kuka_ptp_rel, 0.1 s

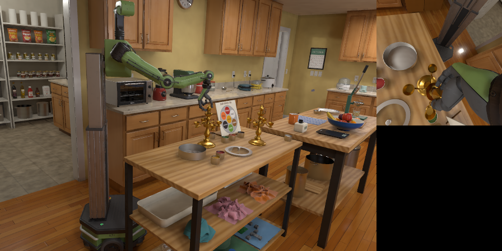R joints 55 -2 51 -110 -158, 656 -178 272, 50 -20 -84, -79 29 -54, 34, tips 15 20 124, 23 70 125, 6 69 125, -10 40 66. Torso joints 929. Base. Camera 219 -1988 640, 16 95 -26, 99 -15 5

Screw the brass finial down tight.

GRIP(30.4)
SET_index({index_x -0.3, index_y -1.5, index_z 0.0})
SET_middle({middle_x 0.0, middle_y -1.9, middle_z 0.0})
